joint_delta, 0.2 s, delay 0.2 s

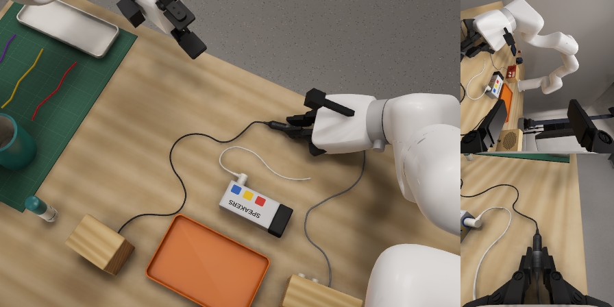R joints -1 41 1 102 61 63 -138, 595 -167 30, -7 79 -61, 100 9 0, 15. L joints -1 60 10 62 69 108 -42, 602 42 221, -50 -86 1, -13 9 99, 89. Camera 209 -168 896, 32 12 -94, 34 -94 0

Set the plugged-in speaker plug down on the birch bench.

R500499500501501498499519
